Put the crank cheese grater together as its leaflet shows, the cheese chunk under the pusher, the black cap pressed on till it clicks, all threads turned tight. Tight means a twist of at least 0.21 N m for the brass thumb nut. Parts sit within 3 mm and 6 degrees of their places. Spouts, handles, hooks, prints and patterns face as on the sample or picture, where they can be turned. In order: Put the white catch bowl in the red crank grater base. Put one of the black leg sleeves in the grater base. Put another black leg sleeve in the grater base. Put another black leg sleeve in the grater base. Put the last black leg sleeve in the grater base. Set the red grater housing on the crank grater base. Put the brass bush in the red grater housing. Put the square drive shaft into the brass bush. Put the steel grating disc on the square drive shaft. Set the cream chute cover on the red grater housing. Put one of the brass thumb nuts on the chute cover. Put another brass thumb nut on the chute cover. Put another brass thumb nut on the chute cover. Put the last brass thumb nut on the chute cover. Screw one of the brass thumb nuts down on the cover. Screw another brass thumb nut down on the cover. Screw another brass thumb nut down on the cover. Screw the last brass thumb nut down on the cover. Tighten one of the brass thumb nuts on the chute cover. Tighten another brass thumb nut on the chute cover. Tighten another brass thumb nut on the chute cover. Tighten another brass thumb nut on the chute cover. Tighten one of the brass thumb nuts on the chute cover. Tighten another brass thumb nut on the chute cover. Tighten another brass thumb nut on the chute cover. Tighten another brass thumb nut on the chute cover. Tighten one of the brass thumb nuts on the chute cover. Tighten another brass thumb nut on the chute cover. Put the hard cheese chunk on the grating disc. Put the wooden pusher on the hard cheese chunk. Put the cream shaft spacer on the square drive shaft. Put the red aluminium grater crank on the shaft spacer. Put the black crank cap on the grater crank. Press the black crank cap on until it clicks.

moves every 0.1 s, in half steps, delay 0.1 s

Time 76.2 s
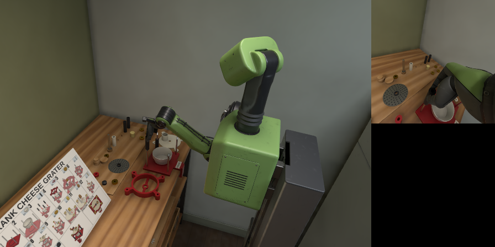C534 R470694507473596494483501598007t515531624i516560625m507545562r490543556e549689482

R500500500500500500500
hold
hold
hold
R500508500
R503518499500498500500
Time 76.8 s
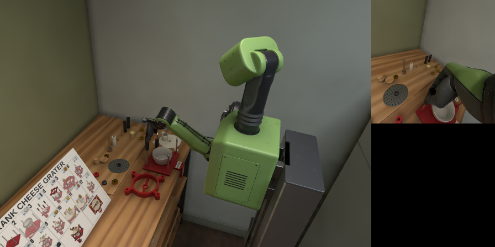C534 R469694507473596494483501598007t515531624i516560625m507545562r490543556e549689482

R503532499500496500500
R500544500500494500500
R500552500500492500500
R500552500500492500500t500510497r500501500
R500552500500492500500
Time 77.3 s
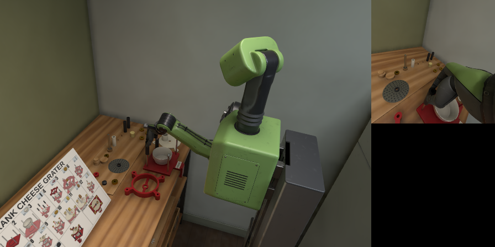C534 R470703507473596493478501598007t516531624i516560625m507545562r490543556e554690480

R500552500500492500500
R498552499500492500500
R500552500500492500500
R500546500500492500500
R500536500500494500500
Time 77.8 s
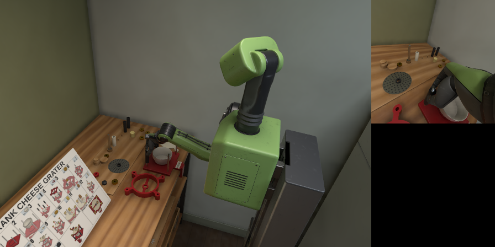C534 R470718508474596491470501596007t515531624i516560625m507545562r490544556e561692475

R500524500500496500500
R500514500
R501506498
hold
R500500500
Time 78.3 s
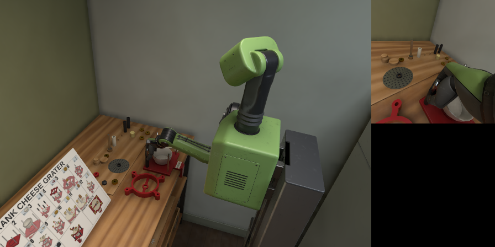C534 R470723508475596490468501595007t515531624i516559625m507545562r490544556e562693474

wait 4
R500502500
hold
hold
Rt501508498i501492497
Rt500503499i500497499
Rt500499500i500501500
Rt500498500i500502500
Rt500497500i500503500
R500500500t500496500i500504500
Rt500493500i499509500m500499505r500498504
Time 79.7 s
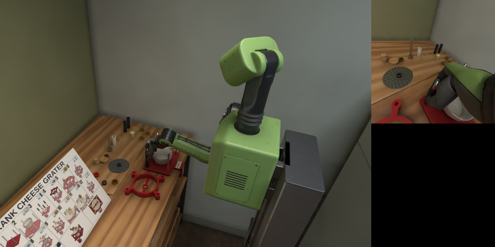C534 R470724508475596490468501595012t515527624i516563625m507545562r490544556e562693474

Rt500496500m500497506r500497506
Rm500499508r500497507
Rm500500506r500499505
R500498500t500500501m500500502r500500504
R502488501502502501500m500500502
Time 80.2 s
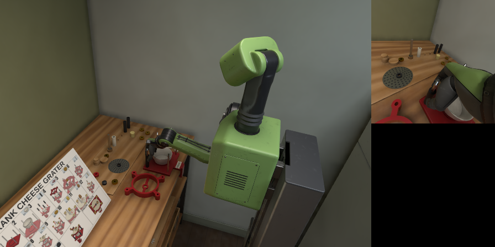C534 R470723508475596490468501595019t514523624i515571625m507543571r490540564e562693474

R506478501502504501500m500500502
R518472505500508500500r500500501
R527466509501512498500m500500502
R526448510503516499500
R519432515502520501500
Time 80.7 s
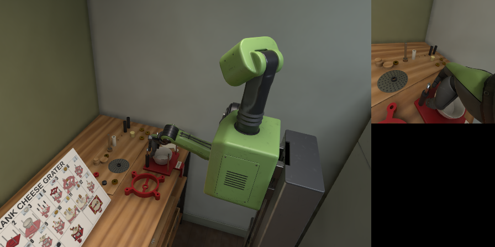C534 R475715510474596494477500597019t514523625i515571625m507543574r490540566e564690479

R497432537503524502500
R476438562502526504500
R465442577503526506500
R466442580503526506500
R473438579502526508500
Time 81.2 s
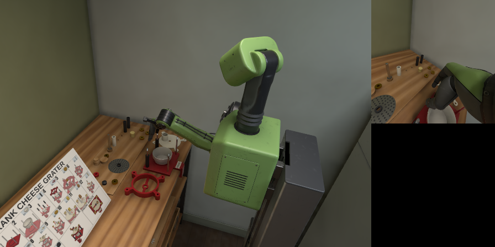C534 R469698525469595503500497600019t514523625i515571625m507543574r490540566e551684489

R479434578503528511500
R484430576503528511500
R488428574501528510500
R493426572500528512500
R497424570500530512500
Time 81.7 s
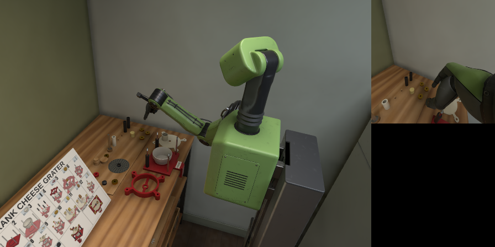C534 R464681544463592511523497597019t514523625i515571625m507543574r490540566e541676498

R503420566498530512500
R509420565498530512500
R515420562498530515500
R517422558497528514500
R520430550497526514500
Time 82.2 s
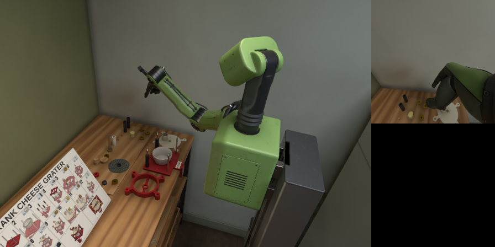C534 R466658563456587521551505586019t514523625i515571625m507543574r490540566e530659508

R519440539496522511500
R516456528497516510500
R512468519499512506500
R508484509
hold
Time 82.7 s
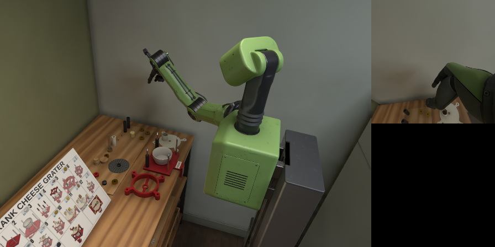C534 R469647570452584525562512578019t514523625i515571625m507543574r490540566e527651511

R500500500500500500500
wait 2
B500500508
B500500523
B500500541
R495500497 B500500554
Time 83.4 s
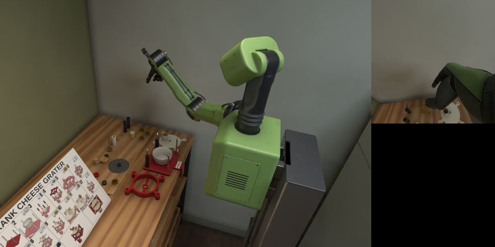C534 R462647567451584523558512580019t514523625i515571625m507543574r490540566e520651509

R494500494 B500500564
B500500570
B500500571
B500500567
B500500559
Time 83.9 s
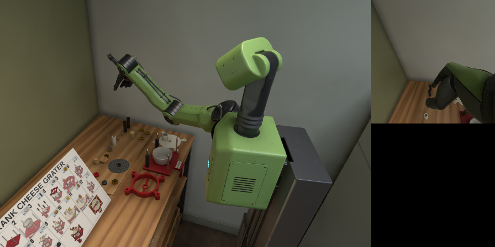C534 R426647541447584512539512591019t514523625i515571625m507543574r490540566e498651499

B500500548
B500500534
R501498502 B500500518
R502498503
hold
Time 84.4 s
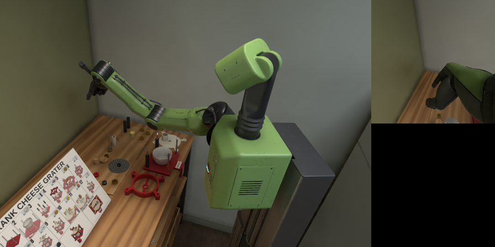C534 R405647518446584503524512596019t514523625i515571625m507543574r490540566e482651488

R501500502
hold
hold
hold
R500502500
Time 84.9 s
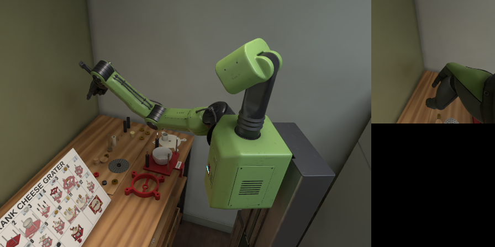C534 R405647518446584504525512596019t514523625i515571625m507543574r490540566e482651488

R500512500e500512500
R500526500e500528500
R500540500e500540500
R500548500e503546500
R502556499e504550499
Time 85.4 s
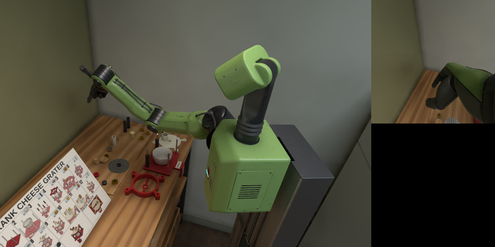C534 R405652518446584504525512596019t514523625i515571625m507543574r490540566e482656488

R502552499e503550500
R502546499e500546500
R500544500e500544500
R500544500e500544500
R500546500e500544500
